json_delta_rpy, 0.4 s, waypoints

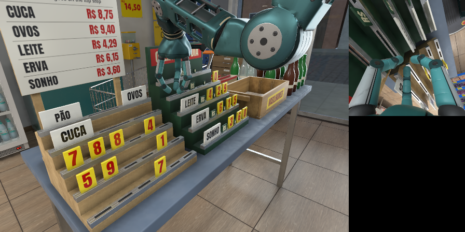R 510 -102 192, 6 -1 -100, -44 90 -4, 21, tips 0 -18 152, 16 9 153, -16 9 152. Camera 113 376 354, 60 -71 -38, -77 -63 -3

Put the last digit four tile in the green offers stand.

{"arm": {"position": {"x": -6.3, "y": 125.5, "z": -34.2}, "rotation": {"roll": 0.3, "pitch": -0.5, "yaw": -0.1}, "thumb": {"thumb_x": 0.0, "thumb_y": 0.2, "thumb_z": -0.1}, "index": {"index_x": -0.3, "index_y": 0.2, "index_z": 0.0}, "middle": {"middle_x": -0.5, "middle_y": 0.2, "middle_z": 0.1}}}
